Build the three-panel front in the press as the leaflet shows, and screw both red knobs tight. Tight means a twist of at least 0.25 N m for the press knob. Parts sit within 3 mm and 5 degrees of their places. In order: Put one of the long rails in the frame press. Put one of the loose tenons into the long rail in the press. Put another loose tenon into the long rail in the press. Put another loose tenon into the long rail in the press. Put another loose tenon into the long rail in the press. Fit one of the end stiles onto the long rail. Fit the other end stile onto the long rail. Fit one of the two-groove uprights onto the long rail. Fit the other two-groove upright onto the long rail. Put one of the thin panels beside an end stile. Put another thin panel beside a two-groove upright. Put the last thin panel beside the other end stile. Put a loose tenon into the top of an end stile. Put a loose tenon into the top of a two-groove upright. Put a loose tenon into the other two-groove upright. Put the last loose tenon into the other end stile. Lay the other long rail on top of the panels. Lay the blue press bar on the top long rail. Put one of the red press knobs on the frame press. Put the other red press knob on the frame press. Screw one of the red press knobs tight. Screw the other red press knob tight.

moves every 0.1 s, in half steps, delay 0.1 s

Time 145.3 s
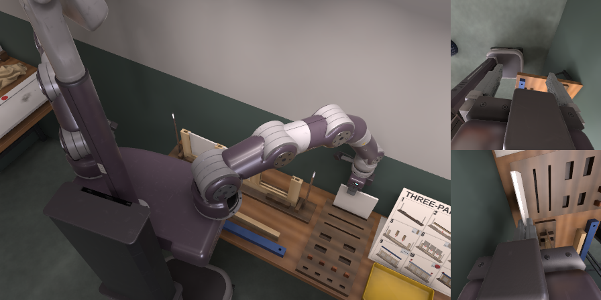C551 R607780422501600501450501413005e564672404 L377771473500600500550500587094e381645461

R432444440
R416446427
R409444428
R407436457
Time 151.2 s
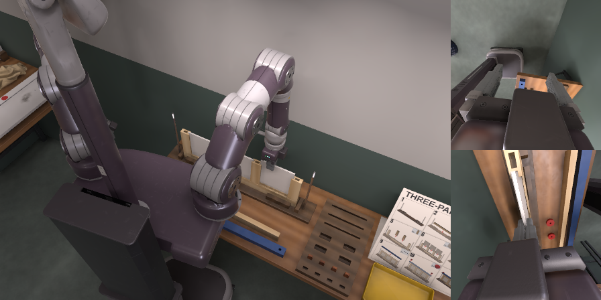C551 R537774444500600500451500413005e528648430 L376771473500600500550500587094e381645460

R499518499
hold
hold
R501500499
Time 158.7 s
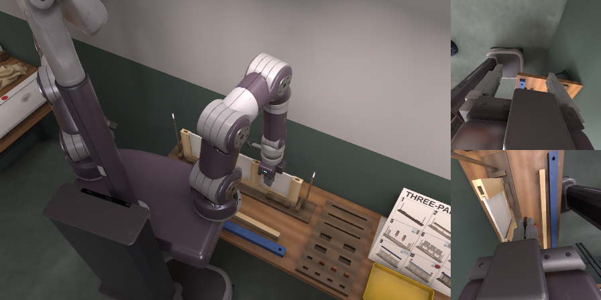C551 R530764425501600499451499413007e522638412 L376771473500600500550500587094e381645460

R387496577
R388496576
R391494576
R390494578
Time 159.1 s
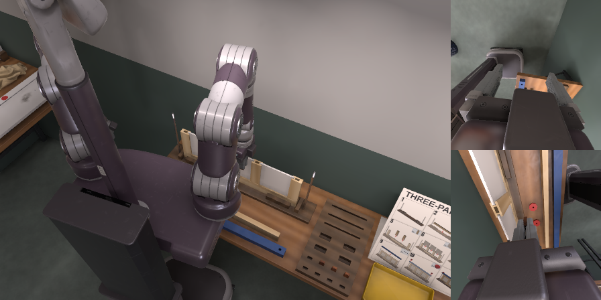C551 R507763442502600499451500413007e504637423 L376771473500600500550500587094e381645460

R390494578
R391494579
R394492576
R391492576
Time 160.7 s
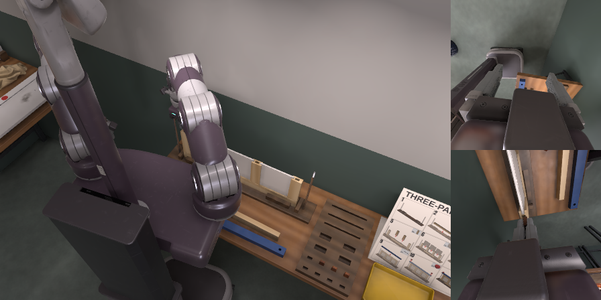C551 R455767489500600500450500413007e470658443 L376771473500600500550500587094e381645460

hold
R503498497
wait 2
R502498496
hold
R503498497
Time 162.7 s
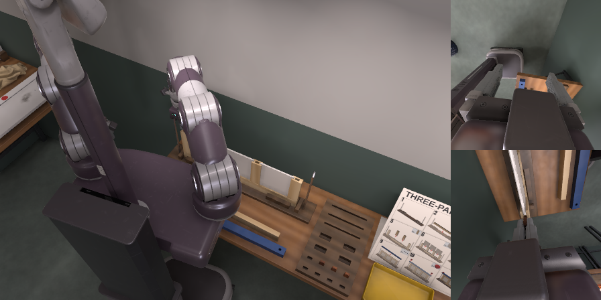C551 R455769490500600500450500413007e470661444 L376771473500600500550500587094e381645460

R503510497
R502510496
R502510496
R500510497
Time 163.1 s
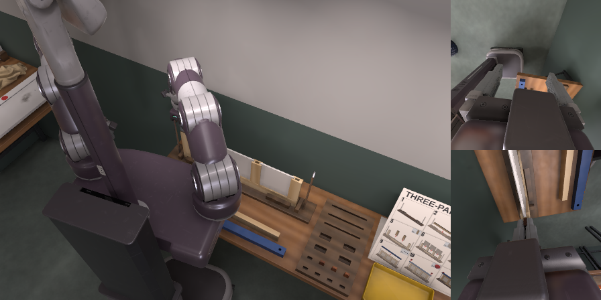C551 R456771490500600500450500413007e470663444 L376771473500600500550500587094e381645460

R501506499
R501502499
hold
hold
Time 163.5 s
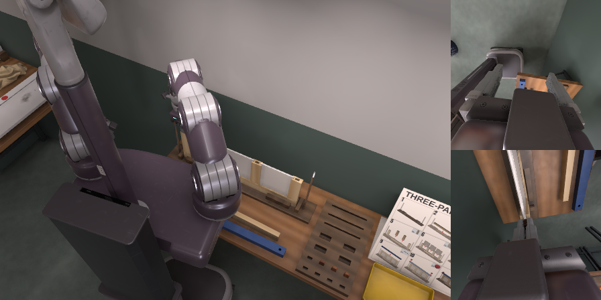C551 R456773490500600500450500413007e470664445 L376771473500600500550500587094e381645460

R500498497500500500514
hold
hold
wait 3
R502496496
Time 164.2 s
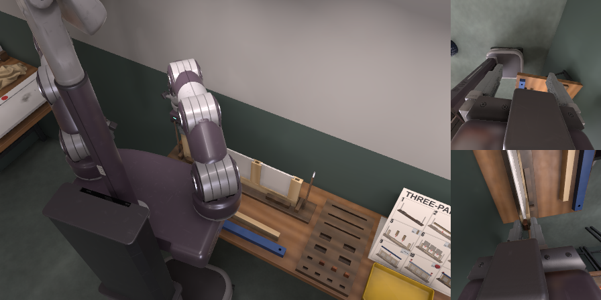C551 R455773490500600500450500413021e469664445 L376771473500600500550500587094e381645460

R502480496
R503462495
R508458479
R515468457
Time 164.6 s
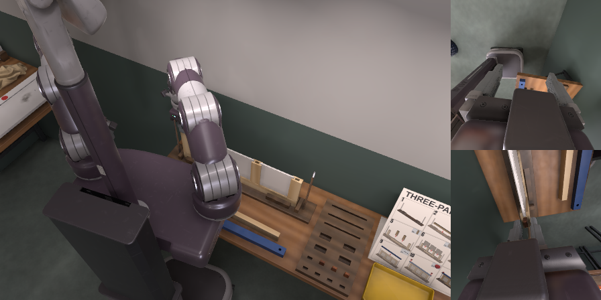C551 R456769490500600500450500413021e470661444 L376771473500600500550500587094e381645460

R529478431
R546486410500500500505
R569494406
R590500411
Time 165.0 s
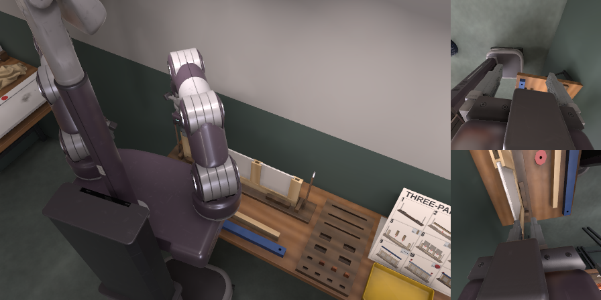C551 R461764477500600501450500413026e473650437 L376771473500600500550500587094e381645460

R603504421
R609506427
R610506428
R610504425
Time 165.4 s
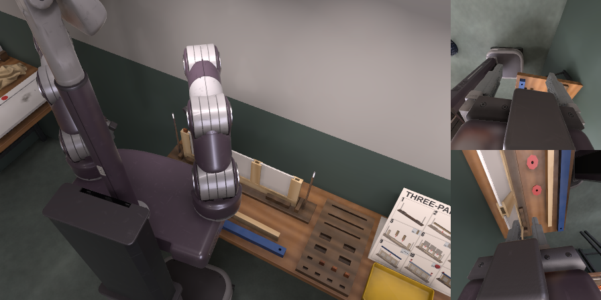C551 R481765461499600501450500413026e485643432 L376771473500600500550500587094e381645460

R610504425e576488486 Le501500499
R610506425
R612506427
R612506427
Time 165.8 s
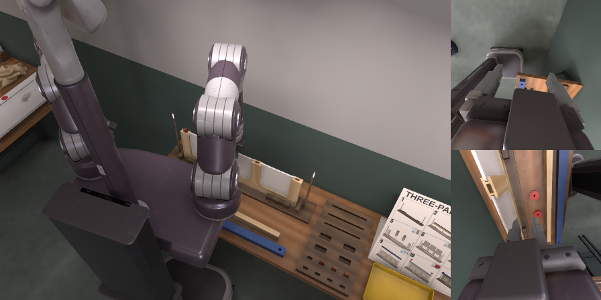C551 R504766446499600501450500413026e501640428 L376771473500600500550500587094e381645460

R612504427
R610504425
R610506425e581506444
R610506422
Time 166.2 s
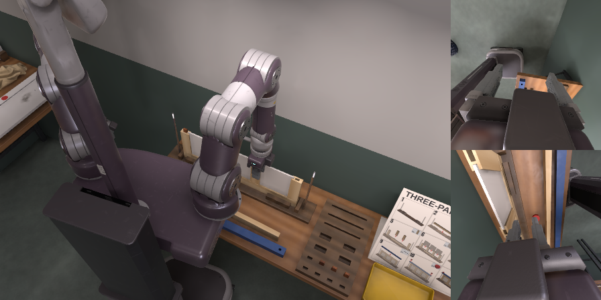C551 R527767431499600500451500413026e520640419 L376771473500600500550500587094e381646460

R611506420497500497500
R606508421
R601520418
R591530410
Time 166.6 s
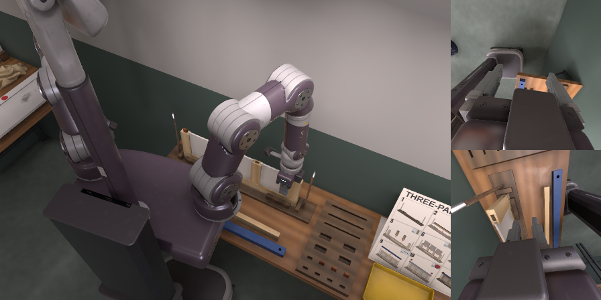C551 R549768416499600500451500413026e536643406 L376771473500600500550500587094e381646459

R576544402
R562556399
R552564397
R545568398
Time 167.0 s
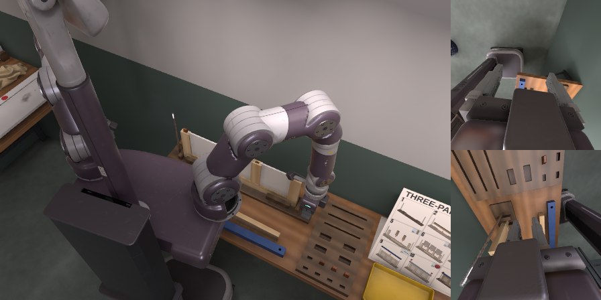C551 R565778397499600500451500413026e550652392 L376771473500600500550500587094e381646459

R539568403
R537568410
R532568428
R525564453
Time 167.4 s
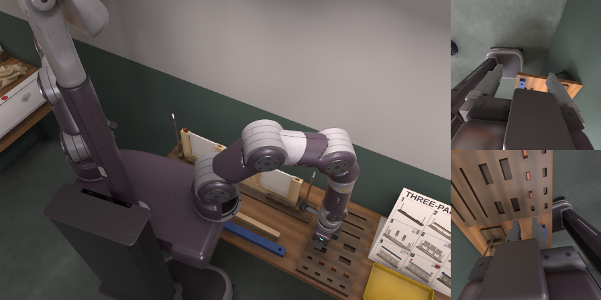C551 R574792377499600500450500413026e559666376 L376771473500600500550500587094e381646459

R520552474
R512542486
R507524493
hold
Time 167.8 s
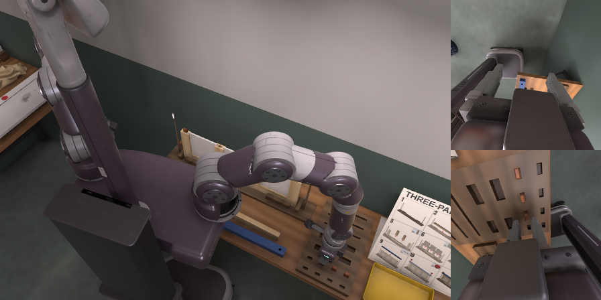C551 R578804371499600500451500413026e562678371 L376771473500600500550500587094e381646459

hold
hold
hold
hold
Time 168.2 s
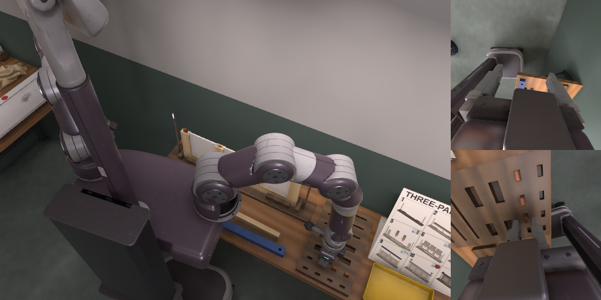C551 R578805370500600500450500413026e562679371 L376771473500600500550500587094e381646459

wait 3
R497498500
hold
R497498500
hold
hold
R497514500
R496528498500498500500
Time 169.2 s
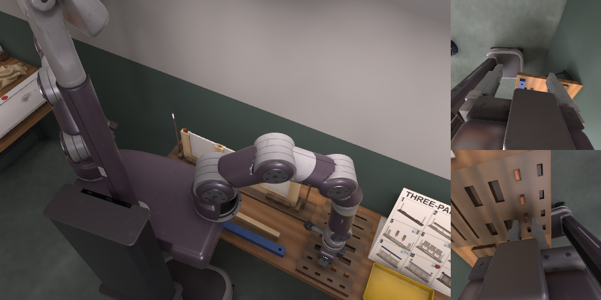C551 R578805370500600500451500413026e562679371 L376771473500600500550500587094e381646459

R497534497
R499528499
R500516500
R499504499500500500474
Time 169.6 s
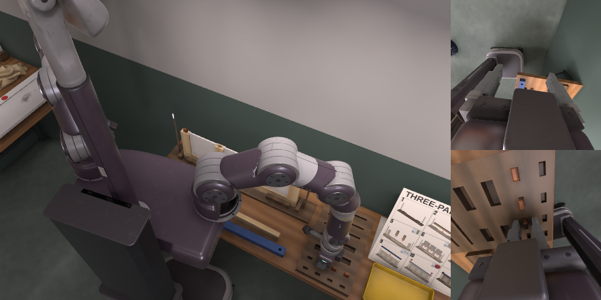C551 R578812370500600500451500413026e562685371 L376771473500600500550500587094e381646459

hold
R497498500
hold
R500496500
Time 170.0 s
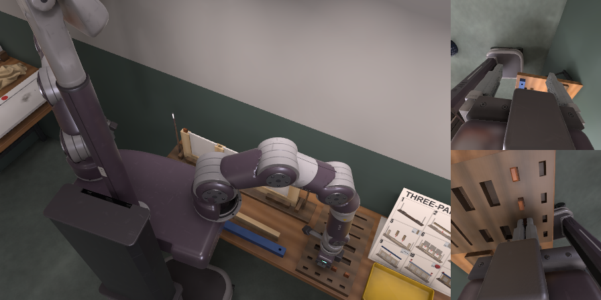C551 R577812370500600500451500413007e562686371 L376771473500600500550500587094e381646459

R500478500
R497456500
R494430505
R489414512
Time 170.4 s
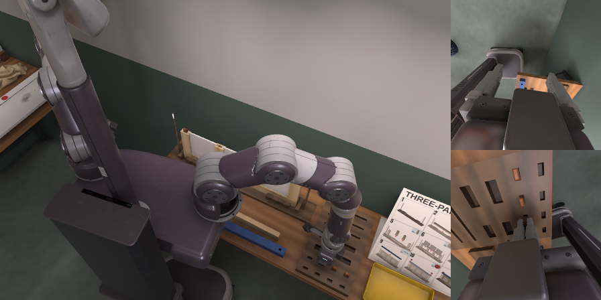C551 R577806370500600500451500413007e562682371 L377771473500600500550500587094e381646459

R478406533
R464406556
R456412574
R450418585
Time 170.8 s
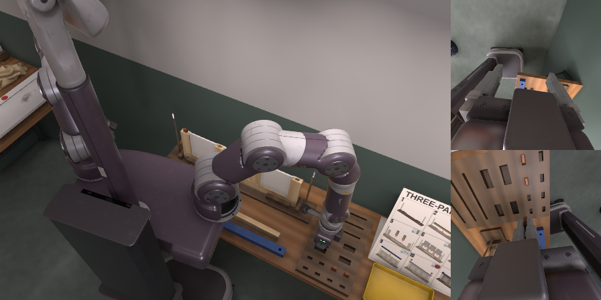C551 R573787379501600499451500413007e557663377 L376771473500600500550500587094e381646459

R446424589
R438428590
R430438590
R420448591
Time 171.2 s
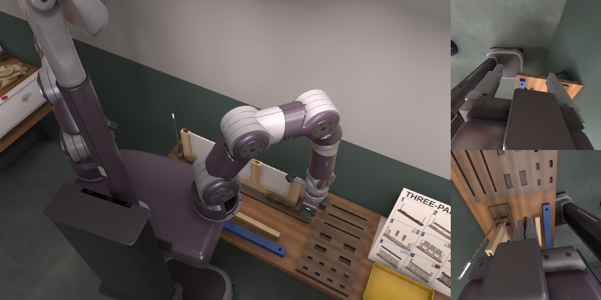C551 R561771398501600499451500413007e547647391 L376771473500600500550500587094e381646459

R410464589
R406478587
R402486585
R398490584
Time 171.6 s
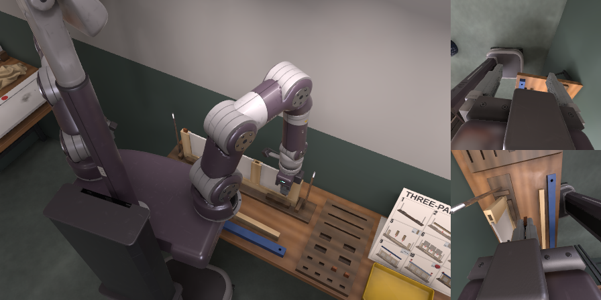C551 R543764416501600499451499413007e532638405 L376771473500600500550500587094e381646459

R395492583
R396494582
R396494582
R395492581
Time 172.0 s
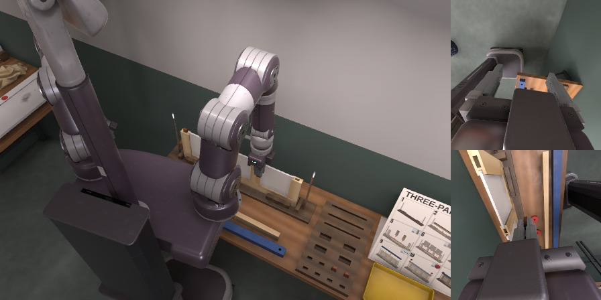C551 R522762433501600499451499413007e516637418 L376771473500600500550500587094e382646459

R395492584
R398492581
R402492580
R411496577
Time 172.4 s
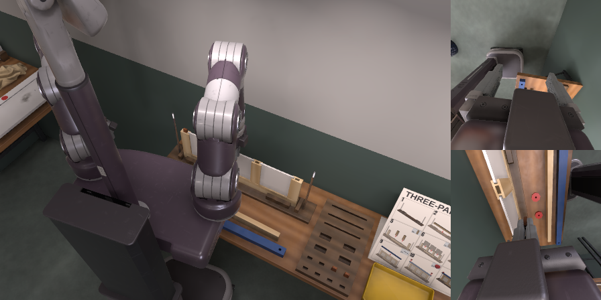C551 R501761451501600499451499413007e499637427 L376771473500600500550500587094e382646459

R435508572
R463520563
R483524553
R497522538
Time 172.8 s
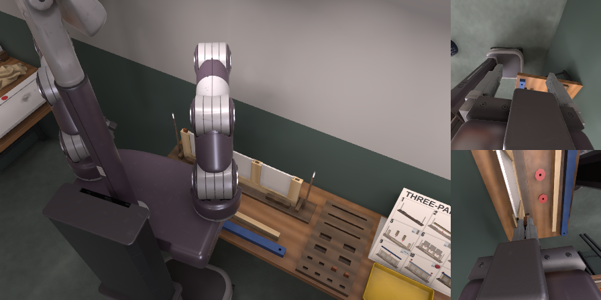C551 R489764465501600498451499413007e490643434 L376771473500600500550500587094e381646459

R502512520
hold
hold
hold
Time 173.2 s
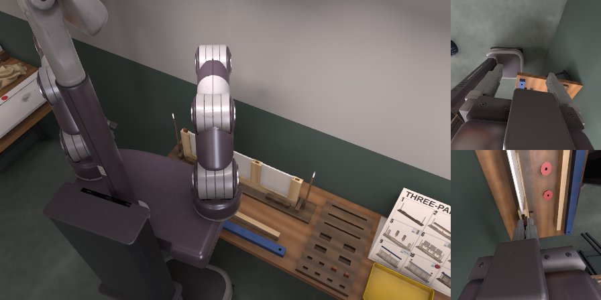C551 R489766469500600499451499413007e490647437 L376771473500600500550500587094e381646459

hold
hold
R503500497
R504500496
hold
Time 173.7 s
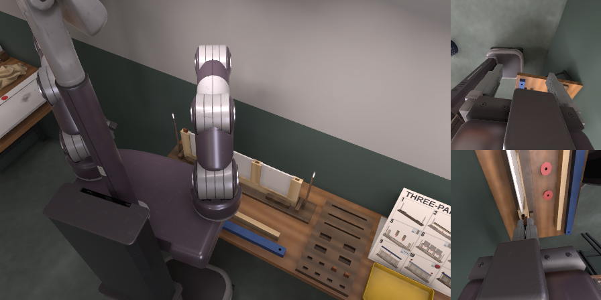C551 R489766469500600499451499413007e490647437 L376771473500600500550500587094e381646459

hold
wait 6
R501498499
R505500503503502500500
R505502506
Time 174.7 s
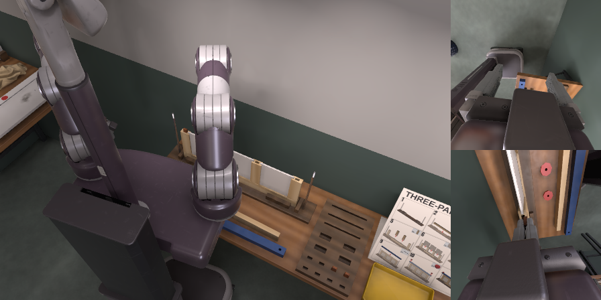C551 R489766469500600499451499413007e490647437 L376771473500600500550500587094e381646459

R504506502
R501510499
R501510499
R501510499
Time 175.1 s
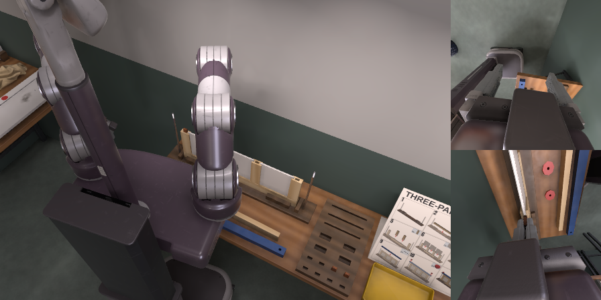C551 R490768470500600500451500413007e490648438 L376771473500600500550500587094e381646459

R501510499
R500510497
R500510497
R501510499
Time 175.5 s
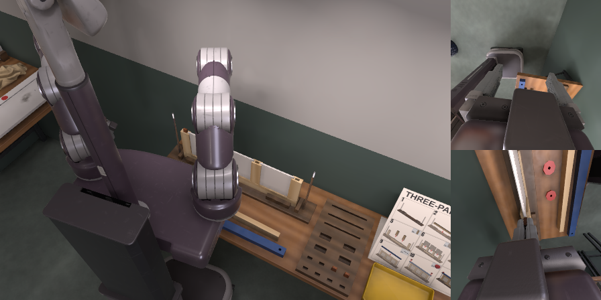C551 R490770470500600500451500413007e490650439 L376771473500600500550500587094e381646459

R503510497
R502508496
hold
hold
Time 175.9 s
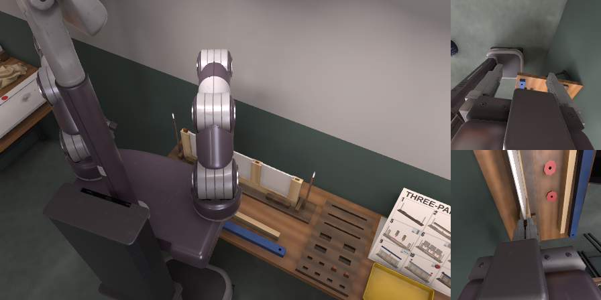C551 R490773470500600500451500413007e491652439 L376771473500600500550500587094e381646459

R501500499500500500514
hold
hold
hold
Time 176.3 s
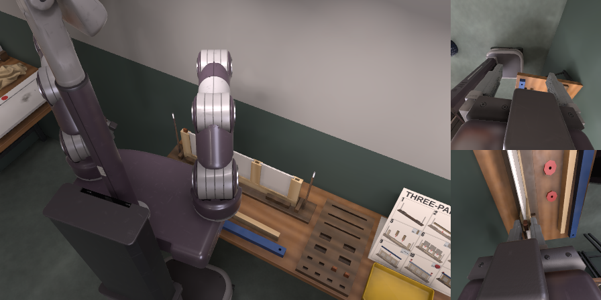C551 R490773470500600500451500413021e490652440 L376771473500600500550500587094e381646459

hold
R502482496
R500464494
R505460482
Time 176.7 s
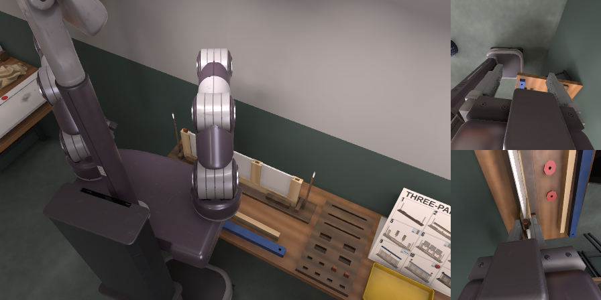C551 R490771470500600500451500413021e490651439 L376771473500600500550500587094e381646459

R512468462
R526478436
R541486414500500500505
R563496409
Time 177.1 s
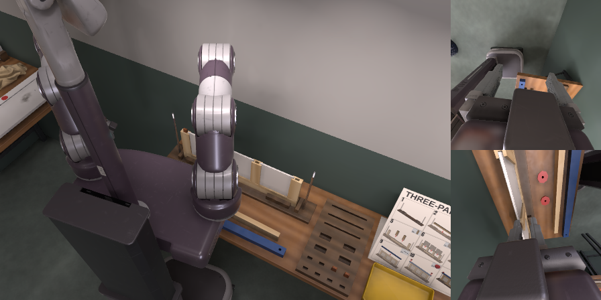C551 R494764461500600501451501413021e492643433 L376771473500600500550500587094e381646459

R583504410
R597508416
R602508422
R605508425
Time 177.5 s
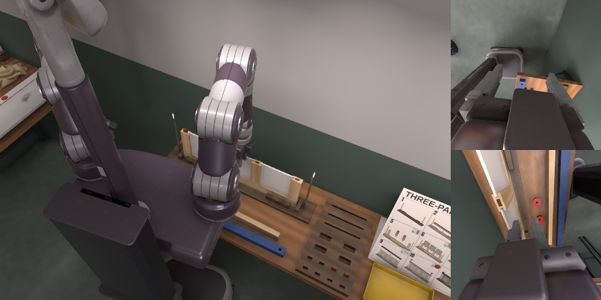C551 R511765443500600501450501413026e504640426 L376771473500600500550500587094e381646459

R606510424
R605510422
R605508422
R605510422
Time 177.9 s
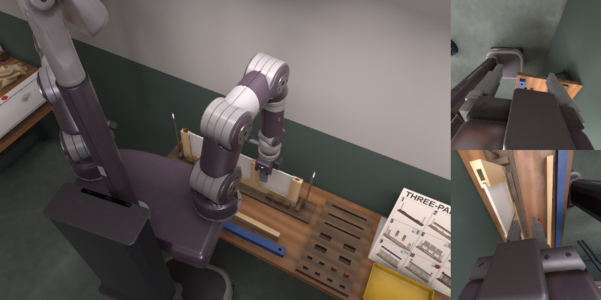C551 R533767428499600501450501413026e522641417 L376771473500600500550500587094e381646459

R605512422
R601516418
R594522413
R584534408
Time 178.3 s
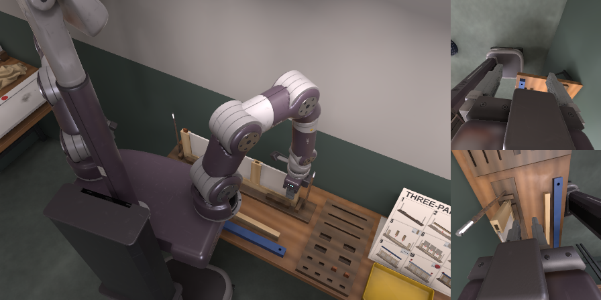C551 R554770412499600502450501413026e537644404 L376771473500600500550500587094e381646459

R576544405
R568552402
R561556400
R555558400
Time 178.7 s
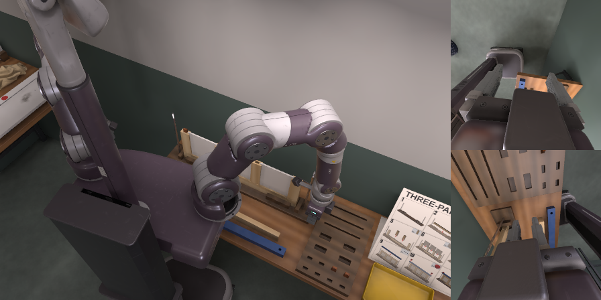C551 R569780393499600502450501413026e550653390 L376771473500600500550500587094e381646459

R554560401
R552560405
R550560412
R542560433
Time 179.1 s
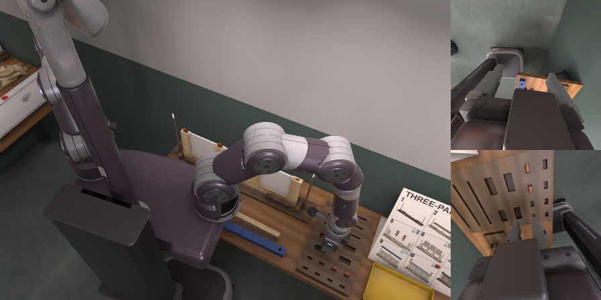C551 R580793373499600502450501413026e558667374 L376771473500600500550500587094e381646459

R532560455497500497500
R520552474
R514542485
R507524493
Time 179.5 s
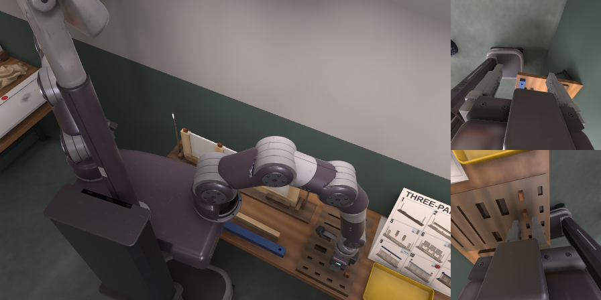C551 R586805365499600501450501413026e561680367 L376771473500600500550500587094e381646459

hold
R500500500
hold
hold
hold
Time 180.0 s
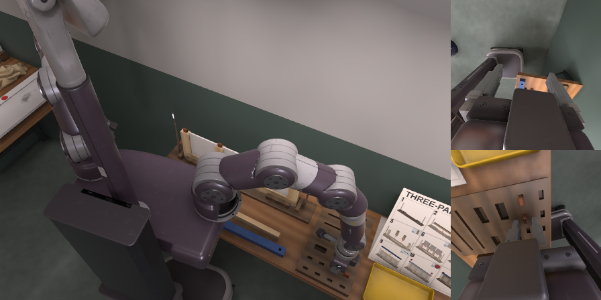C551 R587807365500600501450501413026e562684367 L376771473500600500550500587094e381646459

hold
hold
hold
R496498501
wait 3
